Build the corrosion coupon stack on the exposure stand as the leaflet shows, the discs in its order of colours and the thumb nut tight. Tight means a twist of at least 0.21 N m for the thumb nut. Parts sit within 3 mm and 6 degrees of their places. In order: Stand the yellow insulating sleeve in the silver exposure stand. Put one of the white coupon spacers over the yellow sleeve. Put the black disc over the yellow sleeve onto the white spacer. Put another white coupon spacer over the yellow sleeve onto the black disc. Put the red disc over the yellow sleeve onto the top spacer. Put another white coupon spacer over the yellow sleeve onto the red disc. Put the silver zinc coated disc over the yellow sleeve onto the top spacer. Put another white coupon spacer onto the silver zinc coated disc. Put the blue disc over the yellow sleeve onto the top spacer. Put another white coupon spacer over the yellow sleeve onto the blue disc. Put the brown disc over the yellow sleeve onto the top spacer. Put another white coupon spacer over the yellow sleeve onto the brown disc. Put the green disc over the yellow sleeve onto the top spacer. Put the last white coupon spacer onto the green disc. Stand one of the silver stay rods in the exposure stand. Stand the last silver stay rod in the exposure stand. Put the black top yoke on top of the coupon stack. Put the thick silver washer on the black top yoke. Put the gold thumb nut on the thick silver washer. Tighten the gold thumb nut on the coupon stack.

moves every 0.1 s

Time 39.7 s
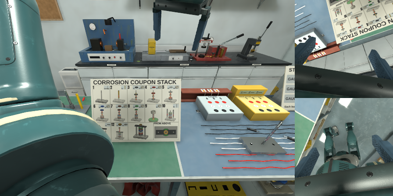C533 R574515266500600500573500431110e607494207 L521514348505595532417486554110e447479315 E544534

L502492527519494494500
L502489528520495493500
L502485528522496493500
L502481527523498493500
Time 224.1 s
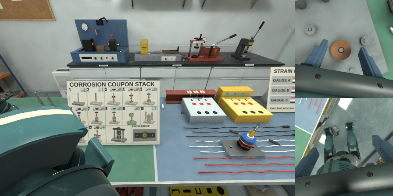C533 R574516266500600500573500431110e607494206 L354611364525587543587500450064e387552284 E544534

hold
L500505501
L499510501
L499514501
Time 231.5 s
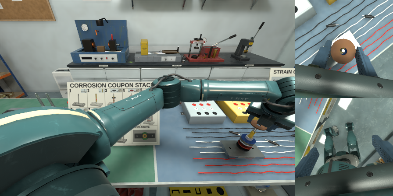C533 R574517266500600500573500431110e607494206 L608583333537587534568500426049e515546329 E544534

Re497505501 L500501500
L500508500
L501515501
L501519501
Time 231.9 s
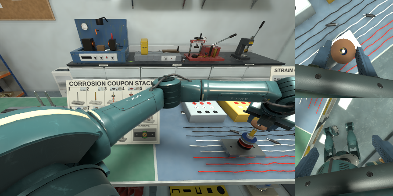C533 R574515266500600500573500431110e606494207 L609584333537587534568500426049e515547329 E544534

L500522500
L500521500
L499519500
L499517500
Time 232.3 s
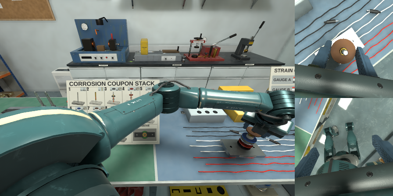C533 R574515266500600500573500431110e606494207 L609593333537587534568500427049e515551329 E544534

L500515499500500500514
L500510499500500500513
L500503500
hold
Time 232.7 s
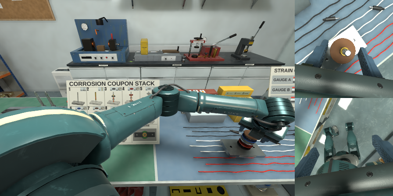C533 R574515266500600500573500431110e606494207 L609598333537587534568500426062e515554329 E544534

hold
hold
L500491500
L500481500
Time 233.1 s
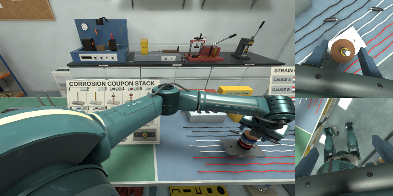C533 R574515266500600500573500431110e606494207 L609595333537586534568500427062e515553329 E544534

L499468500
L496459501500501500500
L487456504500504500500
L476459506499507500500
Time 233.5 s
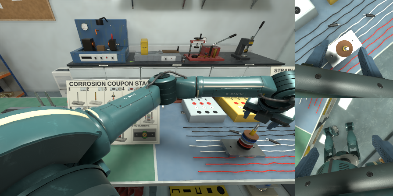C533 R574515266500600500573500431110e606494207 L604577334538586533565500424062e513545332 E544534

L468463509499509500500
L462466510500510501500
L459469511500510501500
L458471511500510500476
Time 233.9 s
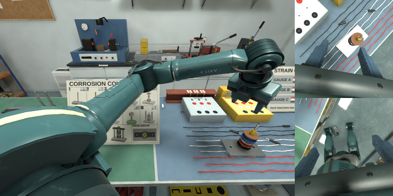C533 R574515266500600500573500431110e606494207 L587562338543586527553500415060e498539342 E544534

L456475512500509500500
L454479513500509500500
L452484513500509499500
L451488514500508499500
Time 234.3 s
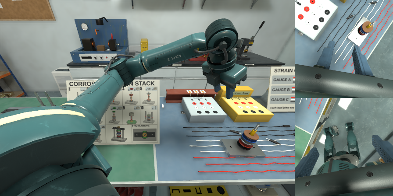C533 R574515266500600500573500431110e606494207 L567553343548585521541500409038e477538348 E544534

L450491514500508499500
L450493514500508499500
L449494515500507499500
L449494514500507499500
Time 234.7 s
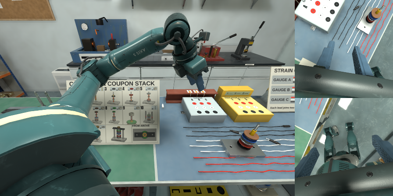C533 R574515266500600500573500431110e606494207 L544550349552584517530500405038e454540349 E544534

L450495514500506499500
L450495515500505499500
L450495516
L450495517
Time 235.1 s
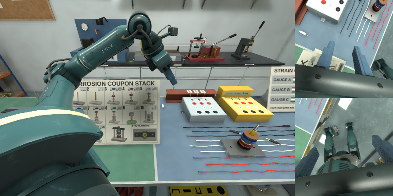C533 R574515266500600500573500431110e606494207 L522547356554583514524500403038e431541342 E544534

L450496518499499500500
L449496518499497499500
L450497518500495500500
L450498519500494501500
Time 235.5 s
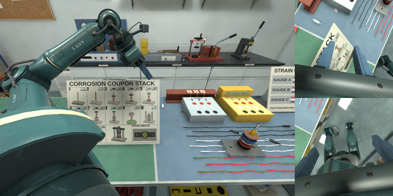C533 R574515266500600500573500431110e606494207 L500546364554583517530500404038e412539330 E544534

L450498520500492501500
L450498520500489501500
L450499521500487501500e480497476
L450500522499486501500
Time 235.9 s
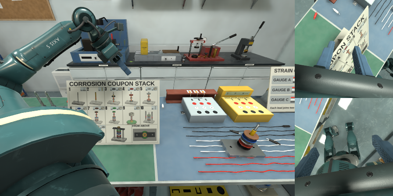C533 R574515266500600500573500431110e606494207 L477545373550583525546500411038e401537318 E544534

L450500522499485501500
L449501522500485502500
L449501521500484502500
L449501521499484502500
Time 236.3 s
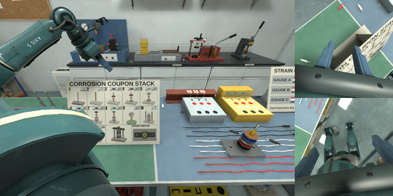C533 R574515266500600500573500431110e606494207 L454546383541584535565500424038e396535309 E544534

L449503520499484501500e494501489
L448505518499483501500
L448507516499482501500
L447510514500482502500
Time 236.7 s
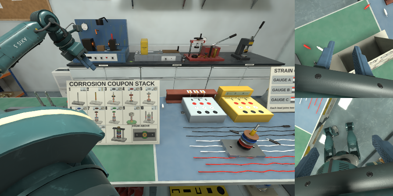C533 R574515266500600500573500431110e606494207 L431549390530585543583499444038e393535304 E544534

L447513511500482501500
L448515508500482501500
L449517506499482501500e495502486
L449519504499482501500
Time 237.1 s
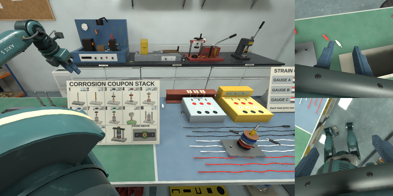C533 R574515266500600500573500431110e606494207 L407556393517586548595499468038e391534297 E544534

L449522501500482501500
L450524498500482501500
L452526495500482500500
L454528493500482500500
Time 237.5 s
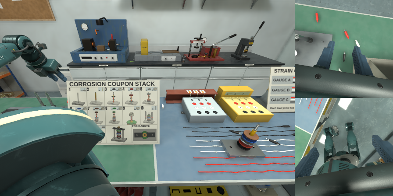C533 R574515266500600500573500431110e606494207 L385567392503586550600499496038e389534292 E544534

L454529491500482501500e497505488
L455529490500482501500e497508492
L456530490500483500500
L456531490500483500500
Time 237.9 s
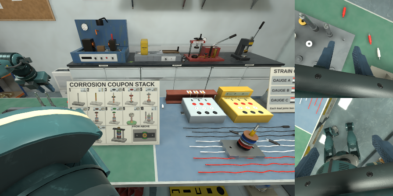C533 R574516266500600500573500431110e607494207 L365582388489587549597500523038e388538288 E544534

L455531489500483501500
L456530489500483501500
L457530489500485500500
L458531489500488500500e501514509
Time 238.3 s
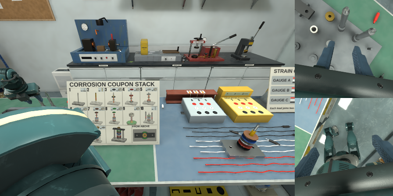C533 R574516266500600500573500431110e607494207 L346595383478587545589499545038e388540289 E544534

L461531490500491500500e503519512
L465528492500494500500
L474521494
L483515495500499501500
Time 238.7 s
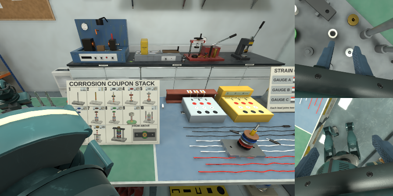C533 R574515266500600500573500431110e606494207 L332606379475587543586499552038e390547294 E544534

L492507498
hold
hold
hold
B496504500
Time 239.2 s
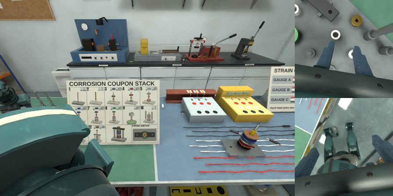C533 R574515266500600500573500431110e606494207 L331607379474587543585500552038e390548296 E544534

B489511501
B481519501
B475525501
B471529501
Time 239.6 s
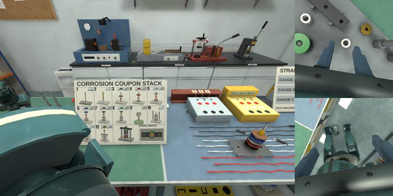C533 R574515266500600500573500431110e606494207 L331607379474586543585500552038e390548296 E544534

B469531501
B469531501
B471529501
L500500500 B475525501
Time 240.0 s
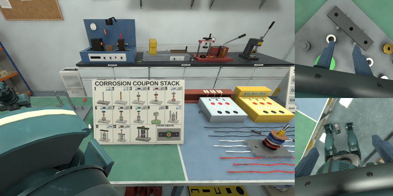C533 R574515266500600500573499431110e607494207 L331607379474587543585500552038e390548296 E544534

B481519501
B488512501
hold
hold
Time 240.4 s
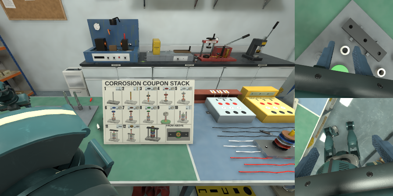C533 R574515266501600500573499431110e607494207 L331607379474587543585500552038e390548296 E544534

hold
hold
hold
hold
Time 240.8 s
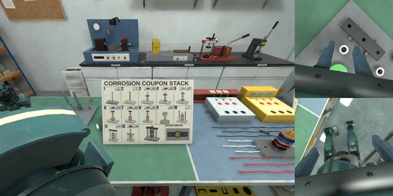C533 R574515266500600500573499431110e607494207 L331607379474587543585500552038e390548296 E544534

hold
L501506501
L502513502500501500500
L502519504
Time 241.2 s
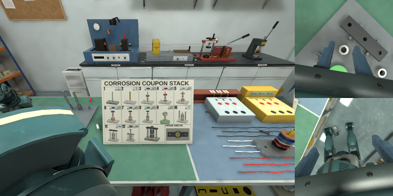C533 R574515266500600500573500431110e606494207 L331611379474587543586500552038e390550296 E544534

L503522504
L502520502
L500515500
L500508500
